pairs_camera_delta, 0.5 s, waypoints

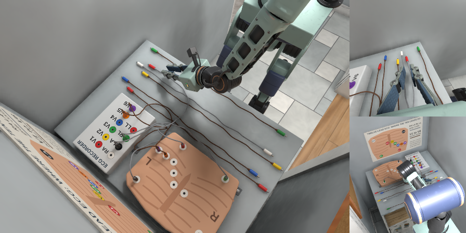R -22 -172 909, -61 -23 76, 63 -73 28, 17. Base. Camera 828, -5 -39 -92

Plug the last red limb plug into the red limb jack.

position x=-20 y=-12 z=+15 rotation rx=-0.2 ry=+0.1 rz=+0.0 | base forward=-1 left=+0 turn_left=+0.0
